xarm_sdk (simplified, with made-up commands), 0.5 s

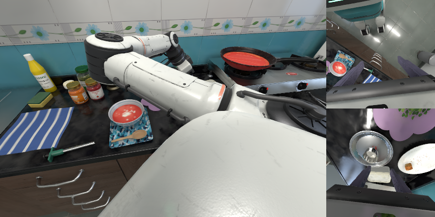R 318 -627 88, -35 -43 -83, 78 -63 0, 73. L 372 90 321, 0 0 -100, 0 100 0, 128. Camera 118 -68 456, 42 -60 -68, -82 -57 0
right.set_servo_cartesian([317.6, -626.9, 87.6, -179.8, 33.6, 51.1])
right.set_gripper_position(482)
left.set_servo_cartesian([371.7, 89.8, 321.1, -179.9, 0.0, -179.9])
left.set_gripper_position(850)

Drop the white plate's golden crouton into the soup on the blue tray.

right.set_servo_cartesian([390.3, -721.8, 77.4, -180.2, 30.7, 70.1])
right.set_gripper_position(354)
left.set_servo_cartesian([371.6, 89.4, 321.3, -180.0, 0.0, -179.9])
